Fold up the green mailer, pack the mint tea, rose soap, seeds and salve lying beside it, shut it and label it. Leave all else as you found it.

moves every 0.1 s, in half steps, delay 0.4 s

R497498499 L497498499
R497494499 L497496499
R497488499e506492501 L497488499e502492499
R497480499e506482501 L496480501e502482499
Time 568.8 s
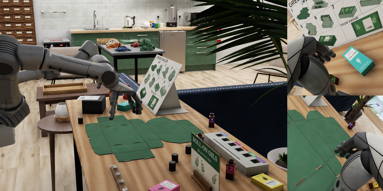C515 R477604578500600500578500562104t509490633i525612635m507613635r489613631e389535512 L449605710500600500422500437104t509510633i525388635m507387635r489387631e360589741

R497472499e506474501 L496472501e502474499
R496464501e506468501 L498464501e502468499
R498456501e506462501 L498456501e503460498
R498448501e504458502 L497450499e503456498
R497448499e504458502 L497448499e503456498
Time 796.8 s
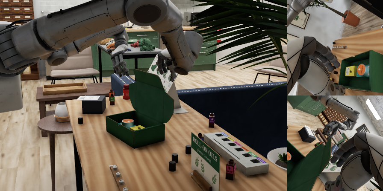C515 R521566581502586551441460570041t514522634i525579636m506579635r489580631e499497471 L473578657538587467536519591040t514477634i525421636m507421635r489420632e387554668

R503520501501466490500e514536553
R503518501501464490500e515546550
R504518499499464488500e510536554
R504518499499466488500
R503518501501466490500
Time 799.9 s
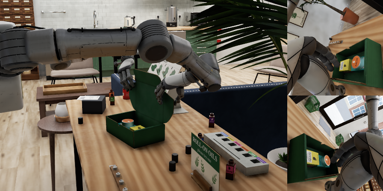C515 R522595590484587547402481502041t514522634i524579636m506579635r489580631e504524508 L482595651538587467536519591040t514477634i525421636m507421635r489420632e393559663

R499498496t501506500i500495500m500495500r500495500 L496498501t501495500i500505500m500505500r500506500
Rt501506500i500495500m500495500r500495500 L494498502t501495500i500506500m500505500r500506500
R498498494t501505500i500495500m500495500r500495500 L494498502t501496500i500506500m500505500r500506500
R497498492t501505500i500495500m500495500r500495500 L493498500t501496500i500506500m500505500r500506500
R497498492t501505500i500495500m500495500r500495500 L492498498t501496500i500506500m500505500r500506500
R496498493t501505500i500495500m500495500r500495500 L492498498t501496500i500506500m500505500r500506500
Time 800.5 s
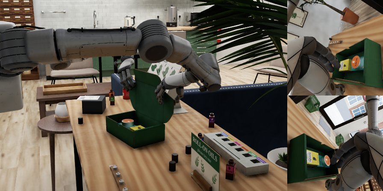C515 R523595590484587547402481502031t515528634i524574636m506575635r489575631e504524508 L481595651538587467536519591031t515473634i525426636m507425635r489426632e393559664

R494498492t500500499i500495500m500495500r500494500 L490498499t500501500i500506500m500505500r500501499
R493498490t500499500i500494500m500495500r500500499 L489498498i500506500m500505500
R492498491i500494500m500495500r500501499 L488498496i500506500m500505500
R489500491i500494500m500495500 L488498493i500506500m500505500
R489500491i500494500m500495500 L488498493i500506500m500505500
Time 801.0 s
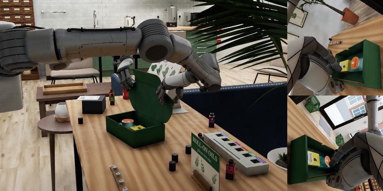C515 R522595588484587547402481502018t516533635i525566636m506567635r489568632e504523506 L480595652538587467536519591019t515469634i525435636m506433635r489432632e391559664

R487498492i500494500m500495500 L487498492m500505500
R486498493500502500500m500495500 L488498489500498500500m500505500
R482498495500516500500t501507499i500497499m500500499e502484477 L490498485500484500500t501494499i499504498m500501499
R477498498500530500500t501512497i499496498m500499499 L489498481500470500500t501487497i498506497m500501498r500501500
R474496498502536499500t502515496i499496497r500499500 L488498479499464498500t502481495i498508496m500502498
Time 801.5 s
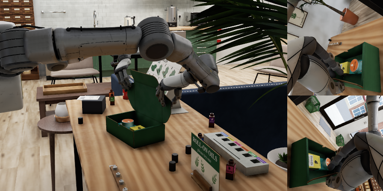C515 R520595586484587547402481502011t515531635i525557636m506559635r489569631e505522503 L477595650538587467536519592013t515471634i525444636m506441636r489431631e388561666

R474496498503536501500t501514496i499496498m500497499 L490498478501462497500t502480494i498508497m500504498r500502499
R476496500503536501500t501514496i499497499m500496498r500498499 L492498477501462497500t501482494m499505498r500503499
R478498503502538499500t501515496i499497499m500495498 L494500477499464498500t501483495i499505498
R477498506502538499500t501516495i499496498m499494497r500498500 L497500478499464498500t501482495i498507497m499506498r500501500e457516505
R478498507503538501500t501518494i499494497r500499500 L500502478499462498500t501482495i498508497e462514504
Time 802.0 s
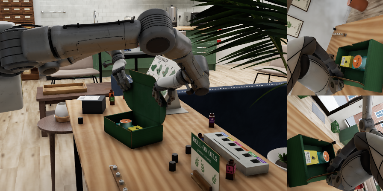C515 R515595586497587550406481527003t516535634i524551633m507558635r489569631e505515490 L475595646545587479510518598001t516465633i523452633m507443634r489432631e374567669

R480498509503536501500t501517494 L502502477498462497500t501482494m500506498
R480500509503536501500t501518494i499492497m500493497r500499500 L502502477499464496500t501482494i498509496r500501500
R478502510503536498500t500517494 L500506476499464496500t501482494
R477504508505536497500t500517494 L500508476501464494500t500482494
R477504508507536496500t500518494r500499500 L500508476503464493500t500482494i501510495m500503498
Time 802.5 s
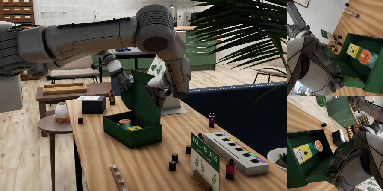C515 R511595587515586548421482558000t516538633i523550633m506557635r489567630e505514477 L475594642550587497475518595000t516464634i523452634m506444634r489434630e361571671

R478506510507536493500t500518494m499495498 L500510476503464491500t500481493
R477512506511532491500t500518494i497492496r500499500 L496514476505468487500t500481494
R473516499513524487500t500517494 L490518478508476483500t499482494i502511495
R469526490517512479500t500517494i498491495r500499500 L480528475513486477500t499482494i502512495m500503499
R467534483522504471500t500517494i499490495 L472536476519494471500t498482494
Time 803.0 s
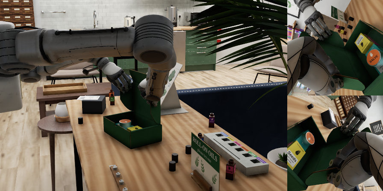C515 R506596589534584542445481581000t516538634i524550634m506556634r489565631e504523469 L475595636552584515446519582000t516464634i519451633m506446634r489435630e354580668

R469540480522500468500t499517494r500499500 L471542478522500468500t498483494
R472546483522500468500t499517495 L473548482522500468500t498482494m500502499
R476550485522498468500t499517495r500499500 L476552485523500470500t498482494
R478552486522496468500t499517494m500496498 L478554488524502472500t497482494
R480558485516494470500t499517494r500499500 L479558490522506476500t497482494
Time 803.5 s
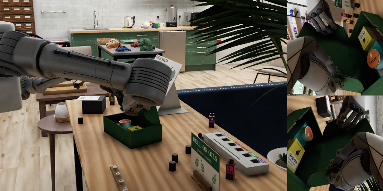C515 R498601586555567550450479584000t517538633i525550634m506555634r489564631e499552458 L469601630568567531442522578000t516464634i520451634m506446634r489435630e342599654

R484562484511494473500t499517494 L480562492520506479500t497482494i500512494
R492542488506496484500t499515495i496489495r500499500 L489542498512504489500t497482494
R498522494t498515495i496488494 L496520501t496484494
Rt498513495i495486493r500499500 Lt496485495i497511495
Rt498513495 Lt496485495
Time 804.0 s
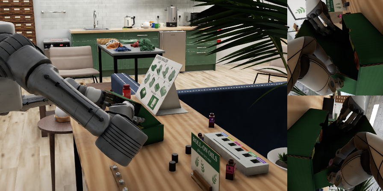C515 R493613583568540561441480578000t517539633i526552634m506556635r489563631e479585448 L464613627583540539450520584000t516464633i521450634m506446634r489435630e326610639

Rt498510496i493490495m500496498 Lt497489496i498509496m500502499
R500502500t499504499i497497499m500499500 L503502501t499496499i502504499m500501500
R498500501t500500501i501500500m500501500r500501500 L503498498t500501500i503500500m500500499
Rt500499500i502500500 Li501499500m500499500r500499500
R498498501i501501500m500501500r500502500 L502498499r500498500
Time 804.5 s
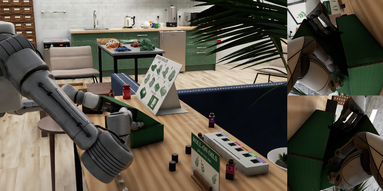C515 R493615582568538562440481578000t517539633i527551634m506556635r489562630e475590447 L463615627583539539451520585000t516463633i522449634m506445634r489435630e324610638

Rt500500499i500501499m500502500r500502500 Lt500500499i500498500m500498501r500498500
Rt500498499i501503499m500504500r500504500 L500498500t500502499i500497500m500496500r500496500
R499498498t499494500i501510500m500509500r500507500 Lt499506500i501490501m500490501r500493500
R499496498t498489500i500516501m500512500r500510501 L497498499t498510501i501484501m500486501r500490501
R497496499t498488501i499517502m500513501r500512501 L497496499t498511501i500482501m500486501r500488501
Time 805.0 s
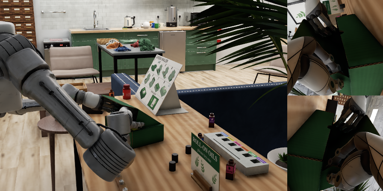C515 R493615583568539562440481578003t516537634i528553634m506558635r489564630e477588447 L464615626583539540451519585003t516466633i524449634m506444634r489433630e325610639

Rt499493500i499512501r500508500 Lt499506500i500486500m500490500r500493501
Rt500498500i497506500r500503500 Lt500501500m500495500
Rt500502500m501501500r500499500 Lt500498500i500497500r500501500
Rr500498500 Lt500498500r500502500
Rr500498500 Lt500497500r500503500
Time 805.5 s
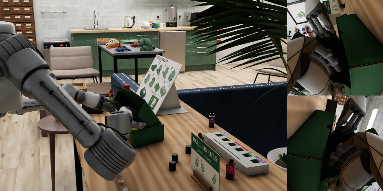C515 R493615583568539562440481578033t514524634i528572635m506574635r489578631e477588447 L464614627583539540451519585034t514478634i525429635m506427635r489420631e325610639

R495496496t500499501i499503501m500503500r500501500 L495496496t500501500i500496500m500497500r500499500
R476488485t499495500i500507501m500507500r500505500 L479488483t499505500i500493500m500493500r500495500
R457480471t499492500i500510500m500509500r500509500 L458480470t499509500i500490500m500490500r500491500e467508476
R455472458t498490500i500511500m500510500r500511500 L444476475t498510500i500490500m500489500r500490500
R469472444t498489500i500511500m500511500r500511500e493466450 L440474490t498509500i500491500m500490500r500490500
R502472428499500503500t498489500i500510500m500511500r500511500e479462430 L437474525t499506500i500494500m500494500r500495500
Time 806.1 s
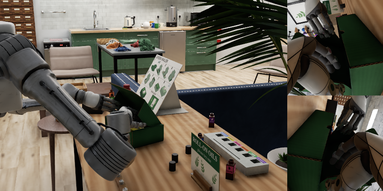C515 R492614582568539562440481578035t514525634i525576635m507576635r489577631e477587446 L463614626583539540450519585036t514476634i525423635m507424635r489421632e324611638

R533470420499500506500t498489500i500510500m500511500r500510500e467458419 L438476558497500502500
R542462433496504515500t499492500i500508500r500508500e493432440 L454476567489502512500
R540454456492508527500r500504500e528404469 L474476561483504521500
R535454481489508534500e547392495 L492480549478506524500
R527456494489508534500 L502482539476506526500
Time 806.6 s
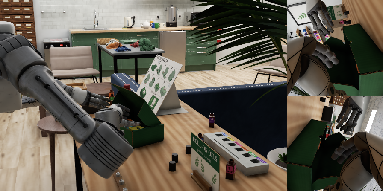C515 R487607567568540562440480578068t512509634i525593636m507593636r489594631e473577430 L447608626583540539451519585063t512488634i525410635m507409635r489408632e308603641

R521456498489508534500 L505484533477506527500
R517456500489510534500 L506484527477506527500
R518458502488510532500m500501500 L510484525477506527500
R519458504489508534500 L511486527476506528500
R519458507489508534500 L512488528476504528500e555388542
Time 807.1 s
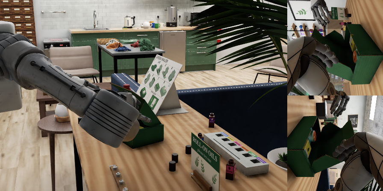C515 R496597558557562554452472583080t511503634i525599636m507598636r489599631e483549427 L443603640574562526450525583064t512489634i525409635m507409635r489408632e309573665

R517460508487508535500 L515488529477504527500
R514460510487510535500 L517486525477506527500
R512460511488512532500 L518486524476506528500
R510464515490514531500 L523490523476506528500
R506464520490514531500 L530494523476506528500
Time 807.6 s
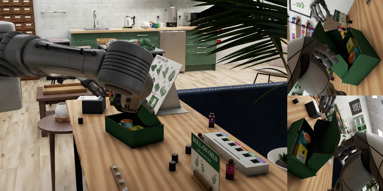C515 R500587560537583541469469590080t511503634i525599636m507599636r489599631e490524434 L446601647556583508446529579064t512489634i525409635m507409635r489408632e323544678

R501468526487516531500 L541498525476504528500
R495472532485520527500 L552502530477504527500e597518500
R481480544484524523500 L571510530486502522500
R469488554485528517500 L587520526495500518500
R456496563486530512500e528496580 L595526520501498512500
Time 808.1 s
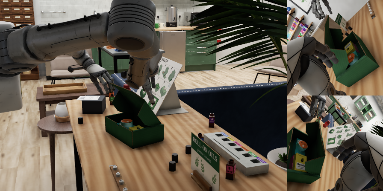C515 R503578563512595529490472596080t511503634i525599636m507599636r489599631e492501446 L452600653533593485443532575064t512489634i525409635m507409635r489408632e340547680

R446502570486532507500 L596528517506496506500
R439506577483532504500 L596530517509496503500
R437508578483532504500 L588528516508496502500
R438508580485532503500 L552518509
R439506577485532503500e491482644 L516506502504498499500
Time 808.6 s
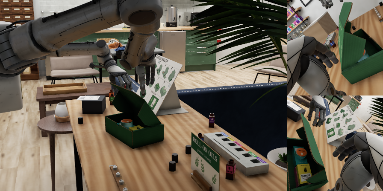C515 R495575577499599514519487597080t511503634i525599636m507599636r489599631e498494467 L474605660517595475438530573064t512489634i525409635m507409635r489408632e371553675

R436506577485532503500e476476644 L498498501
R441506573487530502500e468482635
R464504543491518501500
R489500512497506499500
hold
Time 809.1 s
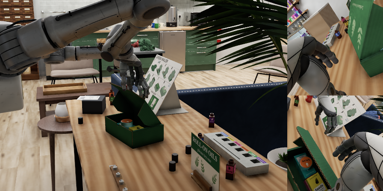C515 R479578598496600498549504587080t511503634i525599636m507599636r489599631e497490504 L489610663515597478437526573064t512489634i525409635m507409635r489408632e385554669

hold
hold
hold
R498498501
L496498498
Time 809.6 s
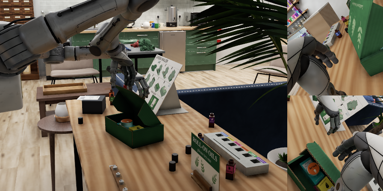C515 R473579606495600493559509580080t511503634i525599636m507599636r489599631e494488514 L489610663515597479437526573064t512489634i525409635m507409635r489408632e385554669

R499498498
hold
hold
Rt499494500i500495500m500493500r500492500
Rt499492500i501490501m500492500r499491500
